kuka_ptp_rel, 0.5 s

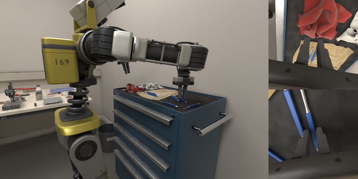R joints 81 31 -84 75 -97 89 -21, 535 -174 420, 0 0 -100, 90 -43 0, 15. L joints 124 66 -113 118 -77 77 -37, 410 248 547, 19 -16 -97, 98 8 18, 16. Torso joints 484. Base. Camera -117 -626 614, 55 81 -20, 83 -56 0

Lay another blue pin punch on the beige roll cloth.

R: PTP_REL {A1 -0.89, A2 -0.10, A3 -0.34, A4 -0.31, A5 -0.52, A6 -1.00, A7 -0.15}
